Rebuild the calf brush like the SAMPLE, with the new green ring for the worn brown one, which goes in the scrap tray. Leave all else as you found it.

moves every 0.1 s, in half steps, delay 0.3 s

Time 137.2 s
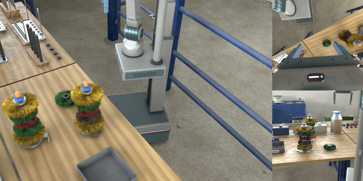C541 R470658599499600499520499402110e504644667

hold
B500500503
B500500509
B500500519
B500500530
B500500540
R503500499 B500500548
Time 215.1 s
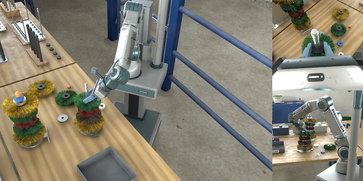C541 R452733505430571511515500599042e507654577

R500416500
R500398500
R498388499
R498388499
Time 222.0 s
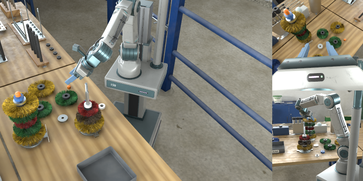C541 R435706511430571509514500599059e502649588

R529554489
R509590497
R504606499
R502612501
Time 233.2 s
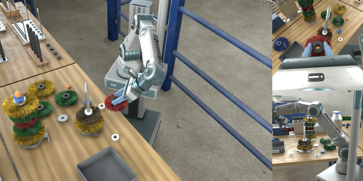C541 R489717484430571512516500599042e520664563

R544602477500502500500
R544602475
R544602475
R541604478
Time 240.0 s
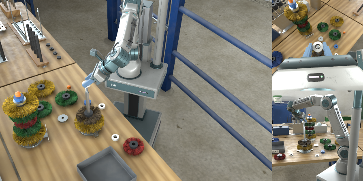C541 R453705505430571511515500599036e506650584

R571570515500494500500
R570582517500494500500
R563592515500492500500
R556598515500492500500
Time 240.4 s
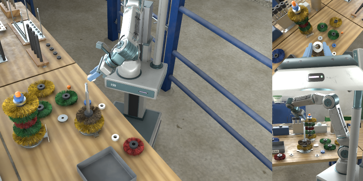C541 R461702507430571508512500599036e507648588

R547602511501494498500
R537604508501494498500e523512474
R529608508501492498500
R525610506500492500500
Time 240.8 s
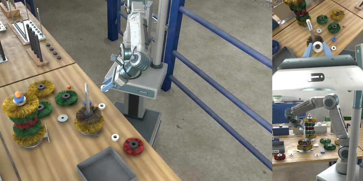C541 R475721510429570504507500600036e510648589

R521610505500494500500
R520610504501494498500
R519610506501494498500
R517610506498494499500
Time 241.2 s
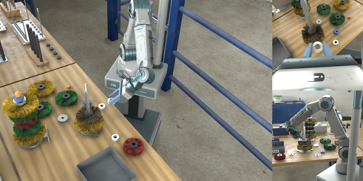C541 R482744511429570501501500600036e515652582

R514602503498494499500
R509588503
R504564501
R500542500
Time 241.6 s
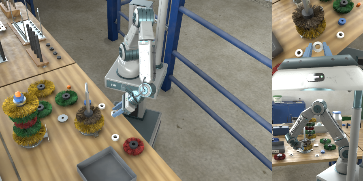C541 R486767512429570498497500600036e521659570

R500522500
hold
hold
R500500500500500500500
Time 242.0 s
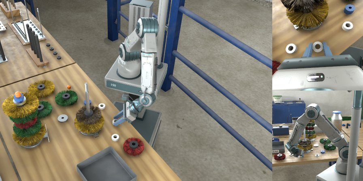C541 R487782512429571497496500600036e525666561

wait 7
R500500500500500500523
hold
hold
hold
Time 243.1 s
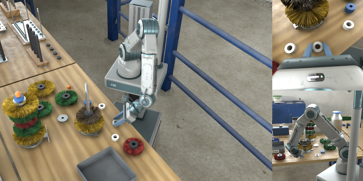C541 R487782512429571497496500600038e525667561

hold
R498480499
R498452499
R489424494501502498500
R477408486501506498500
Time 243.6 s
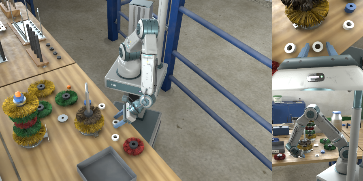C541 R487782512429570497495500600059e525667561

R463404477500508500500
R456406473500510500500
R451408469500510500500
R449408468500510500500
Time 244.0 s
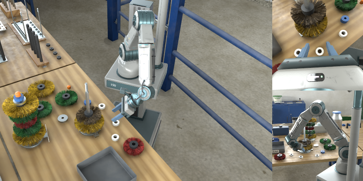C541 R483766510430571499498500600059e520660568

R441426476499512502500
R427450484499512502500
R413488496500512500500
R410522506500510500500
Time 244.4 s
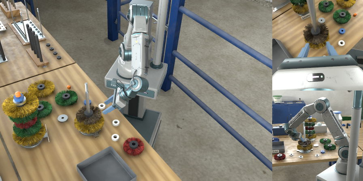C541 R473746504430571504506500600059e514656574

R432548509500506500500
R462560506499504502500
R486554504
R496542501
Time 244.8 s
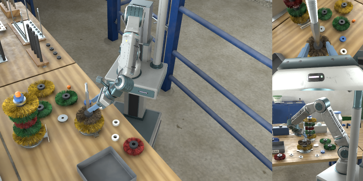C541 R455746504430571510514500599059e508656572

R499524502
hold
hold
R500500500
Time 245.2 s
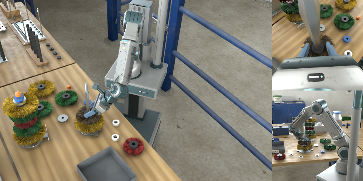C541 R452756504430571510515500599059e507660566

R500500500500500500460
R500500500500500500460
R500500500500500500490
R500500500500500500490
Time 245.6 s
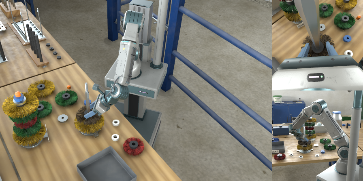C541 R452757504430571510515500599056e507660566

R500498500500500500490
R500484500
R500464500
R500434500
R500406500
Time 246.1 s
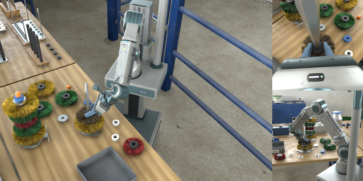C541 R452756504430571510515500599042e507660566

R500392500
R500388500
R500390500
R500390500
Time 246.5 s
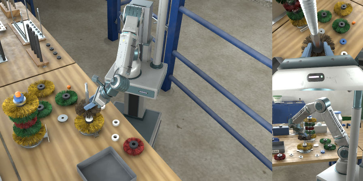C541 R453741504430571510515500599042e506656572

R500388500
R500388500
R501390498
R499392496
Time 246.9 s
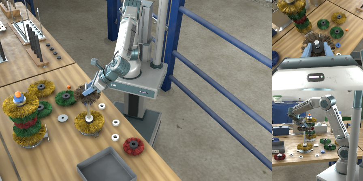C541 R453717505430571510515500599042e505651581

R505414479502494501500
R517446455500488500500
R529486427500484500500
R536516406500480500500
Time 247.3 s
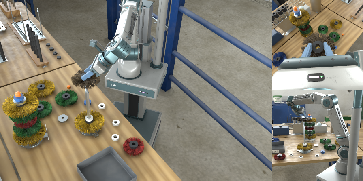C541 R453694504430571510515500599042e505650585

R538536399500476500500
R538542401499474502500
R538550405499474502500
R537562409498474499500
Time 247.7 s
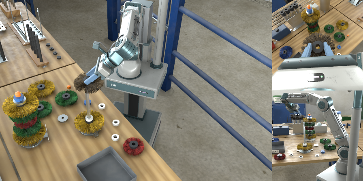C541 R459693488430571502502500600042e506654576

R532572416498474499500
R530578424498474499500
R527586433500474500500
R525592439500476500500e511532466
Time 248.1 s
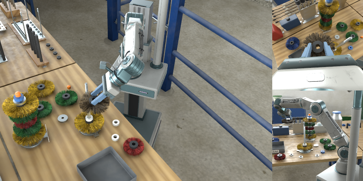C541 R467704468430571489484500599042e508662564

R522594442500476500500e511532466
R524596442498476499500
R523596444498476499500
R523596444501476498500
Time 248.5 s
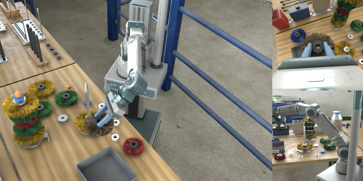C541 R472722454433571477466499594042e510669556

R523594444501476498500
R523594444498476499500
R520582452498478499500
R515568461500484500500
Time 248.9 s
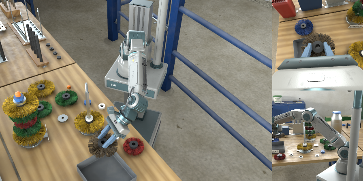C541 R477742442439571466451499587042e511677548

R508540475500490500500
R503516491
hold
hold
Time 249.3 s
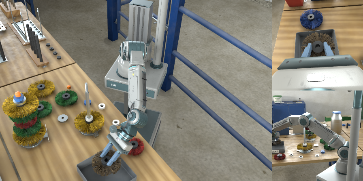C541 R481759432444571458439499579042e511687540

R500500500
hold
R499506497
R496526488
R493548483
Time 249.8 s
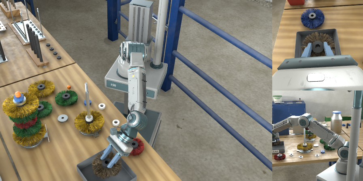C541 R481760431444571457438500579042e511688540

R496562488
R499562497
R499546502
R499528502
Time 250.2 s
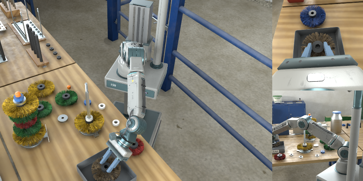C541 R480767429444571457438500579042e511693537

R500512500
hold
hold
R500500500500500500500
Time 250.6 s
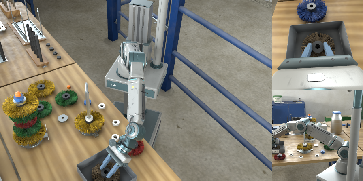C541 R480775429444571456438500579042e512698535

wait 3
R500502500500500500516
hold
hold
R500498500
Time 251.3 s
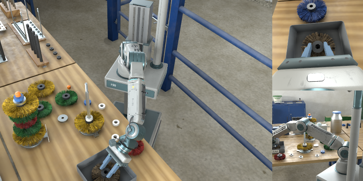C541 R480775429444571456438500579042e512698535

R500494500
R499472502
R498448512500502500500
R493442540500508500500
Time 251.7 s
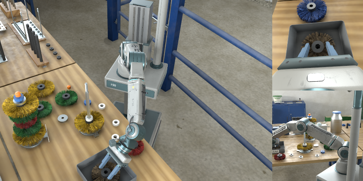C541 R480775429444571456438500579058e512698535

R487454570500516500500
R483472595500524500500
R480484611500528500500
R478490617502530501500
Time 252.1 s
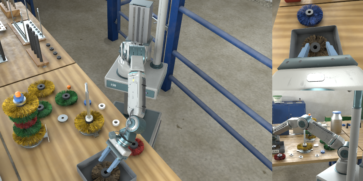C541 R479766434443571458441500581058e512691538

R478490617502530501500
R478490617500530500500
R476490616500530500500
R478490617502530501500
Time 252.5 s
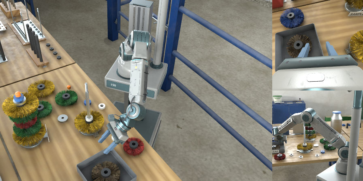C541 R475762457436571470458500591058e515677548

R478492617502530501500
R478492617502528501500
R478490617502528501500
R478490617500530500500
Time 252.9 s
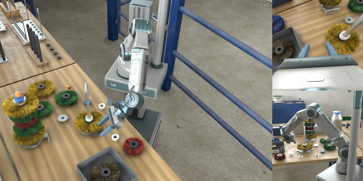C541 R471760481431571484478500597058e517666559

R478490617500530500500
R478490617502530501500
R480490618502530501500
R480490616500530500500
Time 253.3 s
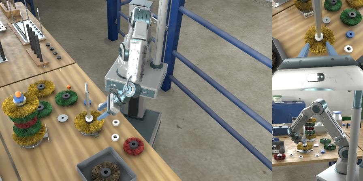C541 R466758506429571498498501600058e516658570

R478490615500530500500
R469494612503532499500
R456498607503534499500
R437506588502536501500
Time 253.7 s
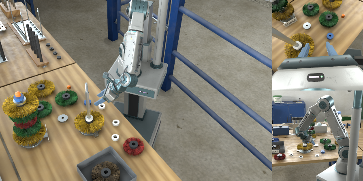C541 R462756530430571512518501598058e513652581

R418514568500536500500
R405524538500534500500
R398528514500532500500e475532424
R396530497502530501500e468544413
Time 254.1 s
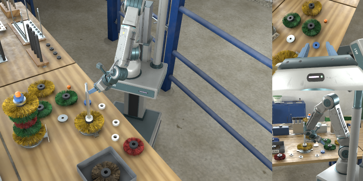C541 R451757551436571530542500591058e508648588

R400530490500526500500e458548418
R413528490500522500500
R434520490499516502500
R464512494499508502500
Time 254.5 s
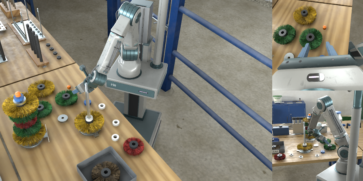C541 R430763554445571544562499579058e502655574

R488502498
R500498500500500500500
hold
R500502500500502500500
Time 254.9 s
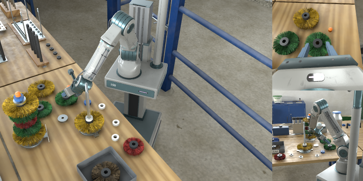C541 R418766552449571549569500572058e494662564

R494506506500508500500
R487514513500516500500
R481524519500526500500
R481528519500530500500
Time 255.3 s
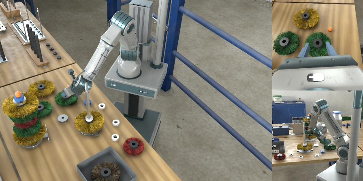C541 R418766552450571550570500571058e494662564

R484532518500524500500
R490532511500516500500
R496528505
R499522502
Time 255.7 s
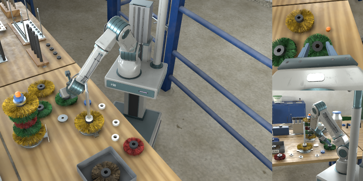C541 R414771556460571558582500557058e489667559

R500512500
hold
hold
R500502500
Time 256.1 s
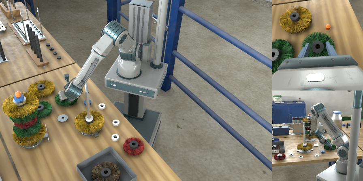C541 R413777557463571560585500553058e486671555

R500506500
R500508500
R500500500
hold
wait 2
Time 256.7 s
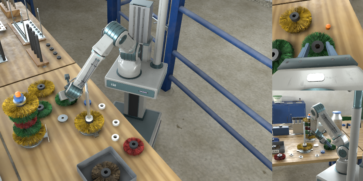C541 R413777557462570560585500553058e486672555

hold
hold
R500500500500500500460
R500500500500500500460
R500500500500500500460
